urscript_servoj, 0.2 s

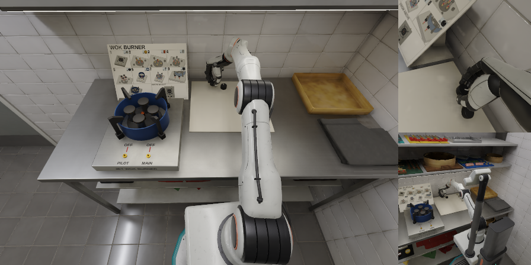R joints 8 62 42 13 56 -63, 903 -23 51, 0 1 -100, 89 45 0, 30, tips 21 39 176, 34 91 178, 8 91 178, -13 57 85, -30 57 76. Torso joints 512. Base. Camera 18 149 711, 60 -6 -80, -10 -100 0
servoj([0.1414, 1.0846, 0.7268, 0.2287, 0.9787, -1.1068])
rq_move(198)
set_thumb([0.021, 0.039, 0.176])
set_index([0.034, 0.091, 0.178])
set_middle([0.008, 0.091, 0.178])
set_ring([-0.013, 0.057, 0.085])
set_little([-0.030, 0.057, 0.076])
set_torso([0.512])
set_base([0.000, 0.000, 0.0000])

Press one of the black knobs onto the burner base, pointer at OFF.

servoj([0.1400, 0.9602, 0.8923, 0.2647, 0.9464, -1.1429])
rq_move(226)
set_thumb([0.023, 0.065, 0.168])
set_index([0.032, 0.079, 0.174])
set_middle([0.008, 0.078, 0.173])
set_ring([-0.014, 0.058, 0.082])
set_little([-0.030, 0.058, 0.073])
set_base([0.000, 0.000, -0.0001])
